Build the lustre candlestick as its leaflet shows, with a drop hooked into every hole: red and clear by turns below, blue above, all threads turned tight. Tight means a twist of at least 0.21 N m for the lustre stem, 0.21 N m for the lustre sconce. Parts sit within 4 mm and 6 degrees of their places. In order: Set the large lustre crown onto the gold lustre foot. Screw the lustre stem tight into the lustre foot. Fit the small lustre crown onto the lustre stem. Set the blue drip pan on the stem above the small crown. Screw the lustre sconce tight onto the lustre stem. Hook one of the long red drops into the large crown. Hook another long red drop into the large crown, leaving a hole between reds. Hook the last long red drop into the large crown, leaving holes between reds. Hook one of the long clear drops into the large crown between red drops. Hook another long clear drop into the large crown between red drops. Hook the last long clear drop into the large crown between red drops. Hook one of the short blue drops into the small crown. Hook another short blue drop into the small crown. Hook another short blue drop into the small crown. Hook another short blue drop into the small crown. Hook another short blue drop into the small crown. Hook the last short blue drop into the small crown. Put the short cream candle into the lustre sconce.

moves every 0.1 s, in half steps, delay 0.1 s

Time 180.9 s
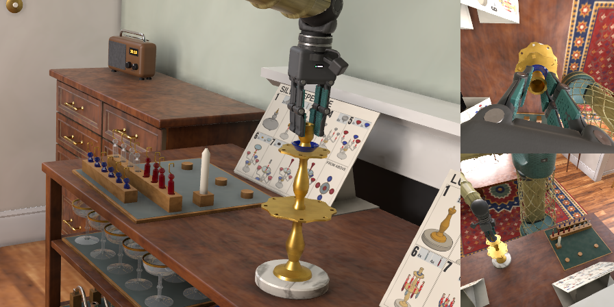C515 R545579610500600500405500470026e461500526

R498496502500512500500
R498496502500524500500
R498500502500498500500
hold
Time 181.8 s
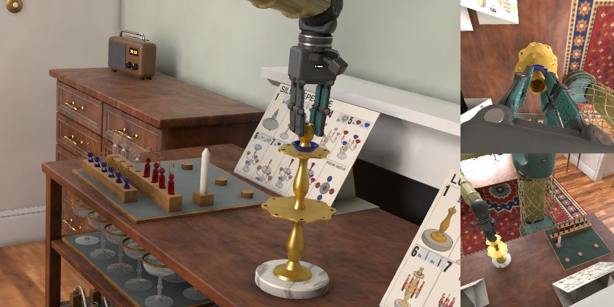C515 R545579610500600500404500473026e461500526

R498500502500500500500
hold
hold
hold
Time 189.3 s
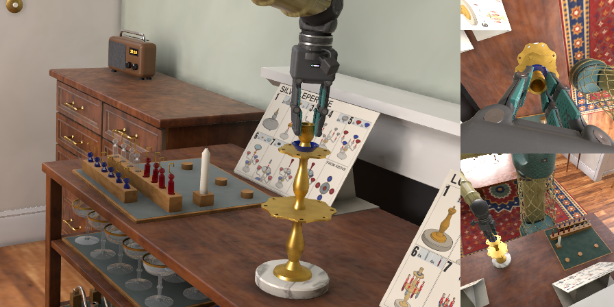C515 R545579610500600500400500499026e461498527

R498500502500500500500
hold
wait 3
R498500502500498500516
hold
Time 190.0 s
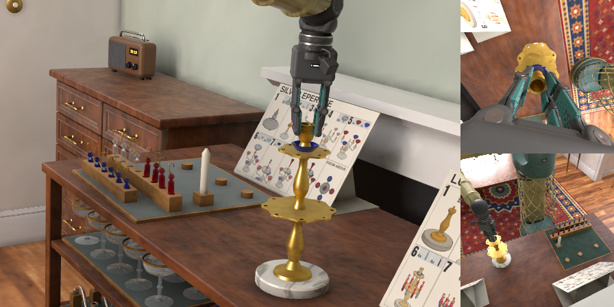C515 R545579610500600500400500500027e461498527

R498500502500500500500
hold
hold
hold
R496490502
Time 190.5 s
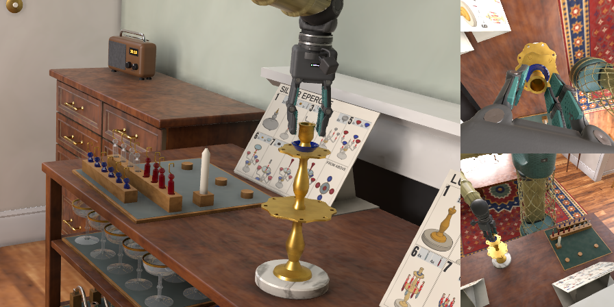C515 R545578610500600500400500500043e461498527

R494478504500498500500
R490468510498492500500
R483466521496486500479
R468478540494476498500
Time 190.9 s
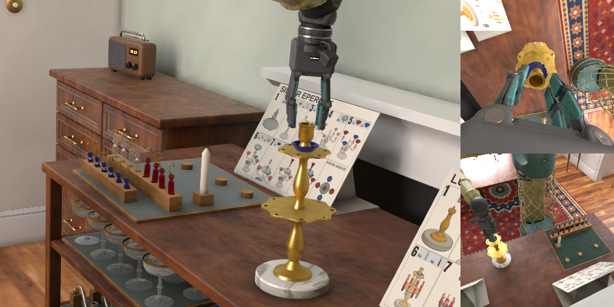C515 R543573611500600500400500496043e461495527

R456496554492466498500
R447516565492458498500
R441530571492454498500
R439538573490452496500
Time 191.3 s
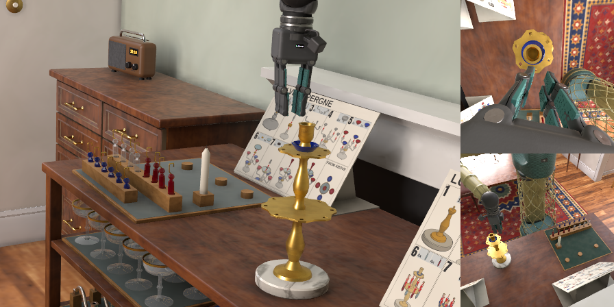C515 R534574623502600494405500469022e464492532

R439540573490450496500e522496537
R439542573492452496500
R439542573494452494500
R439540573494452492500
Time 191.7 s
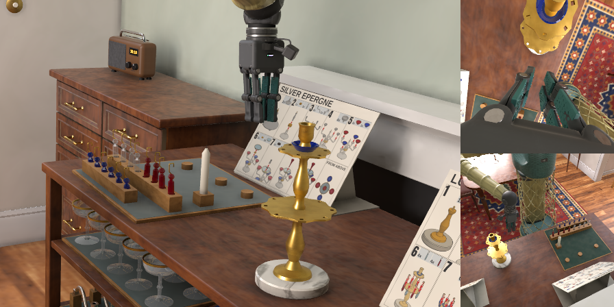C515 R521582639509599489423500436022e469492542

R439540573494452492500
R439540573494450492500
R439542575496450492500
R439540575498452492500e522502553
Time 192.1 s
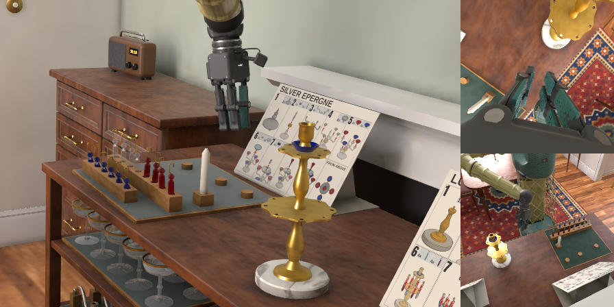C515 R508591655519597488452499412022e475490555

R439540573498452492500
R439542573500452490500
R439542575500452490500
R437540575502450492500
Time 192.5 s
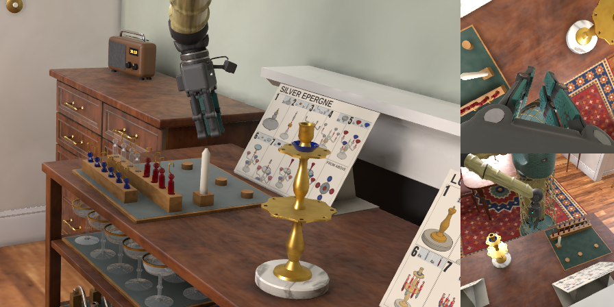C515 R495600671529595495486499401022e480491570

R439540575502450490500
R439542571502452490500e515516561
R441544571504452492500
R447548567506456492500
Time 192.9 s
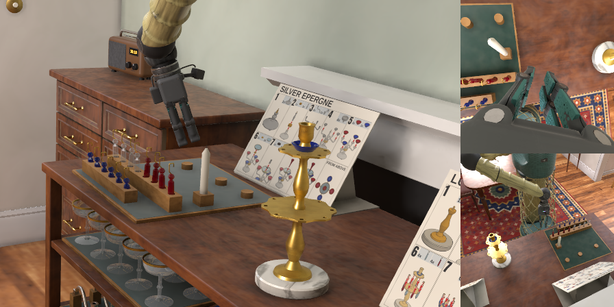C515 R481609688536593508524499403022e483495585

R453550558506462492500
R462550544504470496500
R475546529502480498500
R489534517502490498500
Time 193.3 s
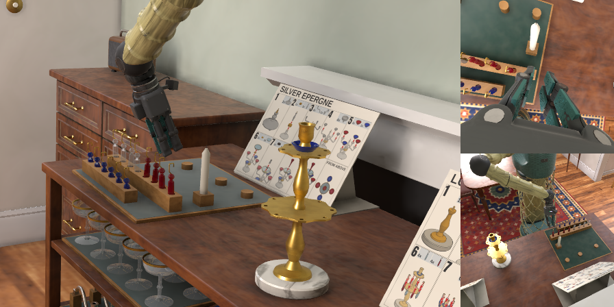C515 R472619699536591519548499412022e485501596

R494524506502496500500
R498512502502498500500
hold
hold
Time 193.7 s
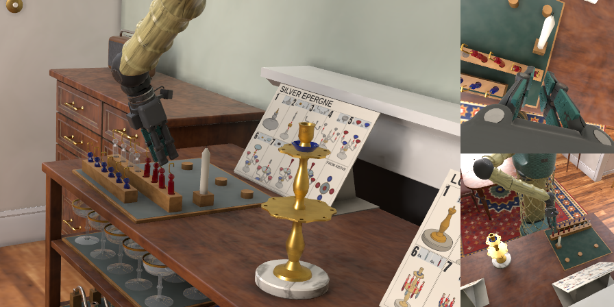C515 R471623701536591521551500414022e486504597

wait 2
R500504500
R502504500
hold
R500502500
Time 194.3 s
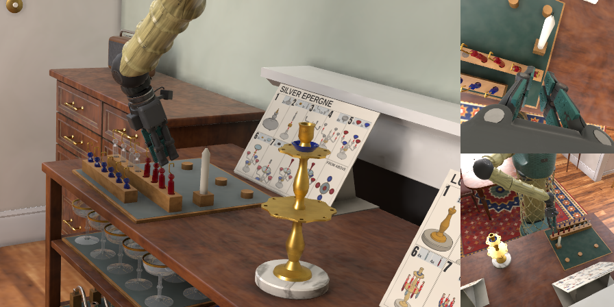C515 R471623701536591521551500414022e486504597

hold
hold
R496516498
R492530496
R494532496
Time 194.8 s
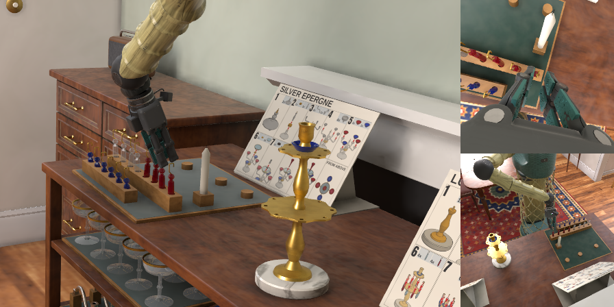C515 R471626700536591521551500414022e486506597

R498524498
R498514500
hold
R498502500
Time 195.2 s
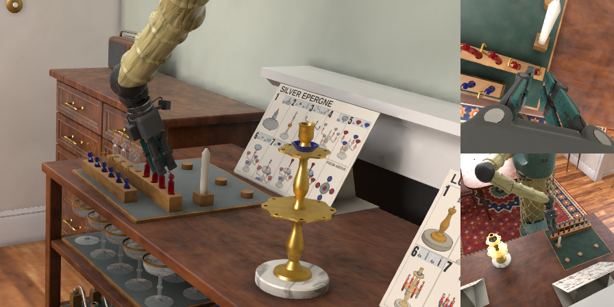C515 R470629700536591521551500414022e486508598

R498502500500498500478
hold
R500502500500500500500
hold
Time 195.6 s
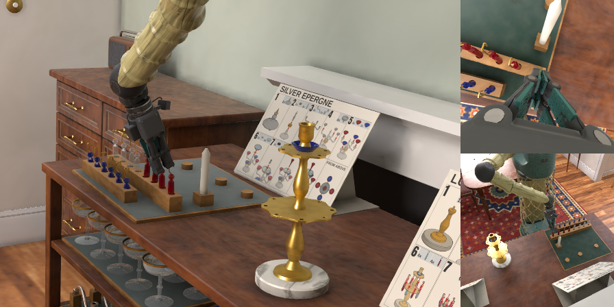C515 R470630700536591522552500414002e486508598

hold
hold
R500492500
R500480500
R500460496
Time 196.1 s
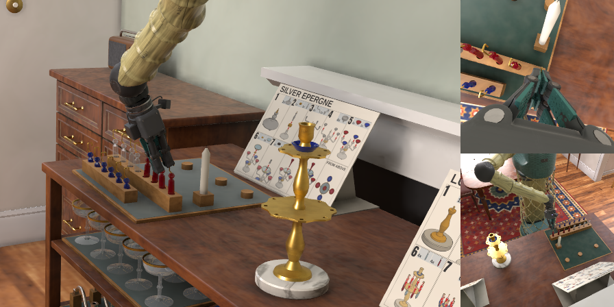C515 R470627700536591522552500414002e486507597

R502444492500502500500
R509434480500504500500
R516438463500508500500
R523456443500510500500
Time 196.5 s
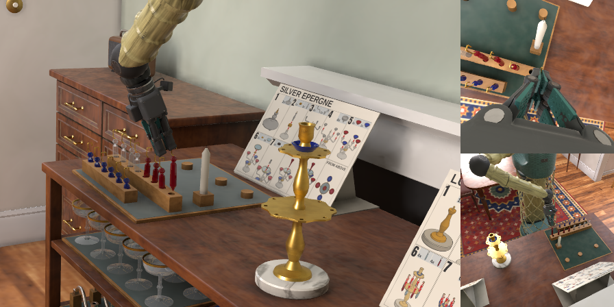C515 R472614695537591521549500413002e484497588

R531476424498514500500
R536494412498516500500
R540502406500516500500
R541506402500518500500
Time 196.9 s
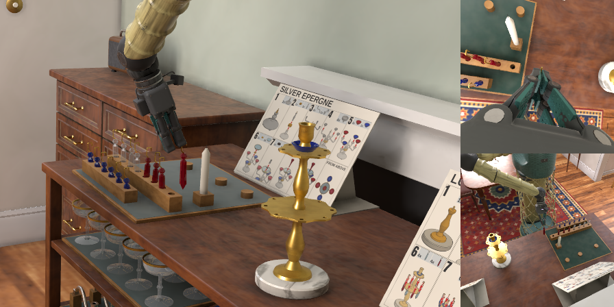C515 R480611677539591517539500408002e480495568

R539508402498518500500e469510397
R539508402498518498500
R540508404500518498500
R538508404500518500500
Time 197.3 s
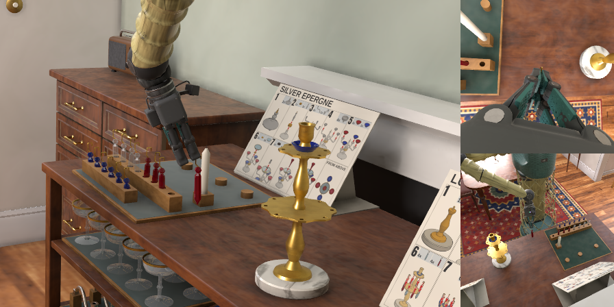C515 R489612655541591512526500404002e473499546

R540506404498518500500
R539506402498518498500
R540506404498518498500
R542508406500518500500
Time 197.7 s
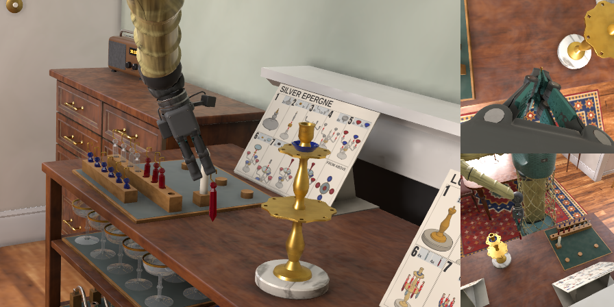C515 R497613633542591506513500401002e462502527

R544508408500516500500
R548510418498514500500
R553512431498514498500
R554512451498510498500
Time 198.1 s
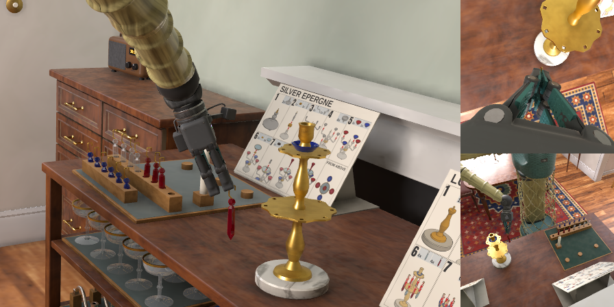C515 R508615615542591501502500400002e452507514

R549512470500506500500
R535508486
R520506497
R508502502
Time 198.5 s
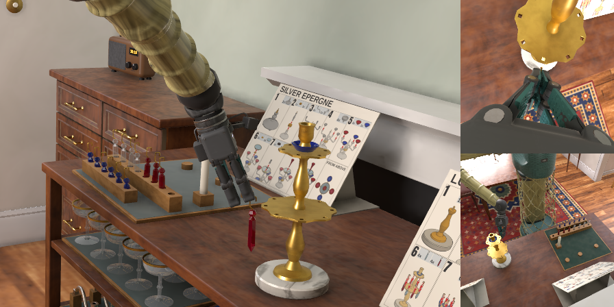C515 R516617610542591500499500400002e452507513

hold
hold
hold
hold
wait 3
